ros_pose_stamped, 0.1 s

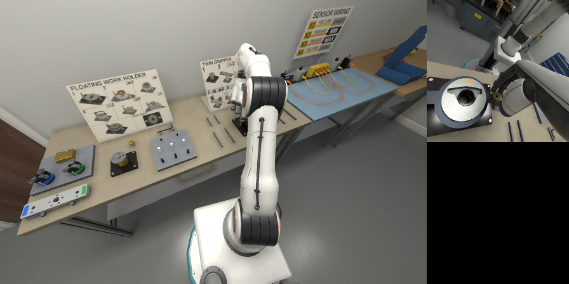R 562 -174 944, 0 0 -100, -95 30 0, 20, tips 18 41 176, 35 80 177, 9 85 178, -15 61 79, -31 59 72. Base. Camera 16 137 1478, 60 -15 -78, -24 -97 0
pose: {position: {x: 0.5616, y: -0.1744, z: 0.9439}, orientation: {x: 0.592, y: -0.806, z: -0.002, w: 0.001}}
gripper: {position: 0.0200}
thumb: {thumb_x: 0.0177, thumb_y: 0.0411, thumb_z: 0.1762}
index: {index_x: 0.0346, index_y: 0.0798, index_z: 0.1772}
middle: {middle_x: 0.0091, middle_y: 0.0850, middle_z: 0.1784}
ring: {ring_x: -0.0147, ring_y: 0.0609, ring_z: 0.0794}
little: {little_x: -0.0311, little_y: 0.0592, little_z: 0.0722}
base: {forward: 0.0000, left: 0.0000, turn_left: 0.000}

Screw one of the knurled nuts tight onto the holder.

pose: {position: {x: 0.5612, y: -0.1723, z: 0.9541}, orientation: {x: 0.609, y: -0.793, z: -0.002, w: 0.002}}
gripper: {position: 0.0222}
thumb: {thumb_x: 0.0147, thumb_y: 0.0401, thumb_z: 0.1762}
index: {index_x: 0.0346, index_y: 0.0828, index_z: 0.1772}
middle: {middle_x: 0.0091, middle_y: 0.0870, middle_z: 0.1784}
ring: {ring_x: -0.0150, ring_y: 0.0614, ring_z: 0.0789}
little: {little_x: -0.0304, little_y: 0.0591, little_z: 0.0723}
base: {forward: 0.0001, left: 0.0001, turn_left: 0.000}
